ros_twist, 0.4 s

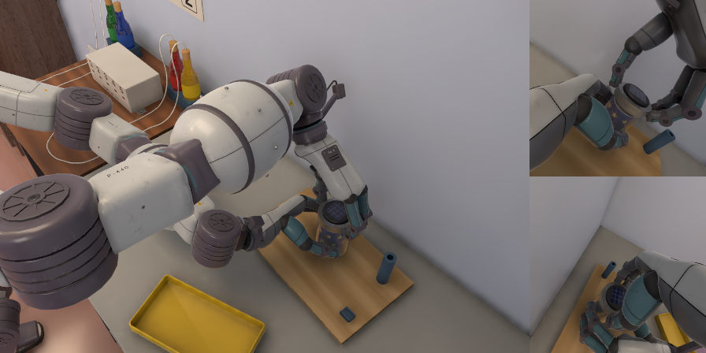R 924 -402 127, 3 0 -100, 17 -99 1, 66, tips 20 15 153, 34 102 154, 9 101 154. L 924 -409 51, 71 -56 -43, -62 -79 2, 57, tips 22 -25 153, 30 -100 155, 6 -104 154. Camera 588 -840 809, 26 62 -74, 92 -39 0

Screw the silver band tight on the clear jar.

right_twist: {linear: {x: -0.001, y: -0.001, z: 0.004}, angular: {x: 0.00, y: -0.01, z: -0.01}}
right_gripper: {position: 0.051}
right_thumb: {thumb_x: 0.000, thumb_y: 0.000, thumb_z: 0.000}
right_index: {index_x: 0.000, index_y: 0.000, index_z: 0.000}
right_middle: {middle_x: 0.000, middle_y: 0.000, middle_z: 0.000}
left_twist: {linear: {x: 0.000, y: 0.000, z: 0.000}, angular: {x: 0.00, y: 0.00, z: 0.00}}
left_gripper: {position: 0.042}
left_thumb: {thumb_x: 0.000, thumb_y: 0.000, thumb_z: 0.000}
left_index: {index_x: 0.000, index_y: 0.000, index_z: 0.000}
left_middle: {middle_x: 0.000, middle_y: 0.000, middle_z: 0.000}
